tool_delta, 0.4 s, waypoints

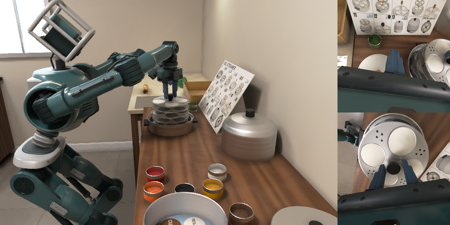R 2 332 1162, 0 100 0, 77 1 64, 39. L 2 317 1349, 76 64 -14, -18 0 -98, 0. Base. Camera 1315, -1 34 94, 100 2 0

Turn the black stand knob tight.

R500500501500500398501 L500500500 B500500500
